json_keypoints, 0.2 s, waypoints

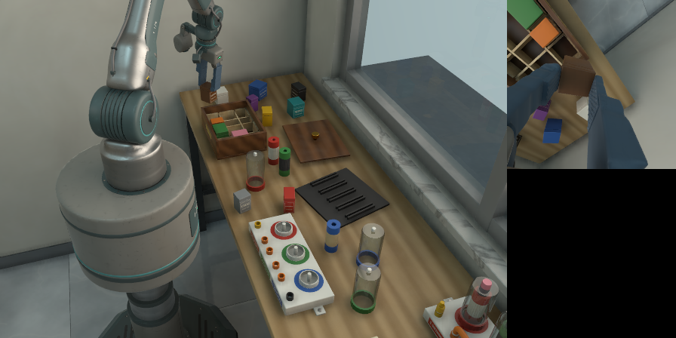R 203 534 172, -13 11 -99, -74 65 17, 42. Base. Camera 249 -1014 1000, 6 78 -62, 100 -9 -1
{"arm": {"points": [218.6, 521.2, 290.0, 226.2, 514.1, 166.5, 180.7, 554.6, 176.9]}, "base": [0.0, 0.0, 0.000]}

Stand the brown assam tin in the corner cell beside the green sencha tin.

{"arm": {"points": [254.3, 387.4, 289.8, 259.2, 386.8, 167.1, 208.1, 386.3, 176.0]}, "base": [0.1, -0.2, 0.000]}
